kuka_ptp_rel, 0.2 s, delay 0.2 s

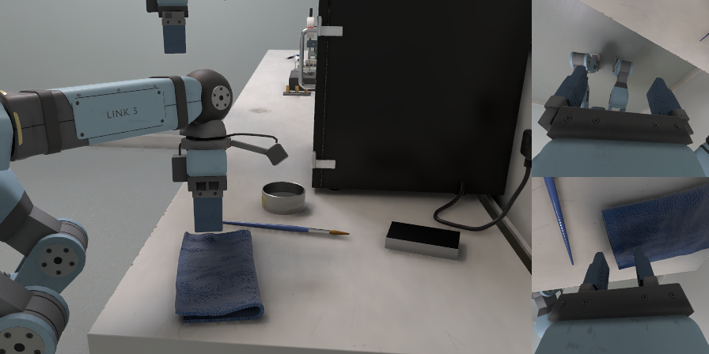R joints 33 54 -46 100 52 -95 37, 540 -434 42, -1 -17 -98, -5 -98 17, 41. L joints 79 7 -82 95 80 -98 87, 505 -79 247, 0 0 -100, 0 -100 0, 94. Torso joints 287. Camera 505 -1160 377, 15 92 -35, 99 -16 1

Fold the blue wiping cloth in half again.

R: GRIP(43.9)
